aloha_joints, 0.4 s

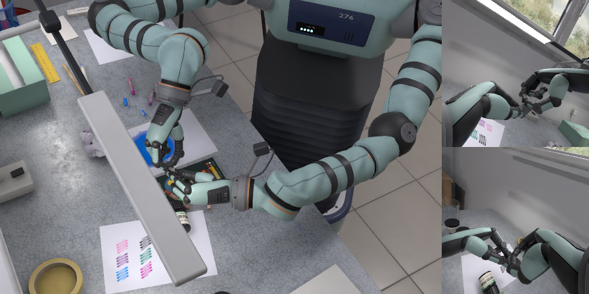R joints 85 67 -41 109 85 -102 120, 652 -205 172, 22 30 -93, 89 -45 7, 0, tips 14 34 91, 16 43 92, 6 38 52. L joints 91 10 -38 45 132 -47 16, 654 -201 157, -44 -87 -23, -86 48 -16, 0, tips 13 -37 105, 14 -46 106, 5 -38 53. Torso joints 93. Camera 1223 18 963, -62 -15 -77, -28 96 4
[1.587, 0.181, -0.657, 0.790, 2.310, -0.826, 0.285, 0.00, 0.013, -0.037, 0.105, 0.014, -0.046, 0.106, 0.005, -0.038, 0.053, 1.488, 1.175, -0.717, 1.896, 1.491, -1.788, 2.097, 0.00, 0.014, 0.034, 0.091, 0.016, 0.043, 0.092, 0.006, 0.038, 0.052, 0.093]

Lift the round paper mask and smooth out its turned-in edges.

[1.587, 0.180, -0.657, 0.788, 2.310, -0.826, 0.284, 0.00, 0.017, -0.071, 0.085, 0.022, -0.010, 0.084, 0.005, -0.038, 0.053, 1.492, 1.172, -0.720, 1.891, 1.501, -1.796, 2.099, 0.00, 0.014, 0.026, 0.090, 0.015, 0.052, 0.091, 0.006, 0.037, 0.059, 0.093]
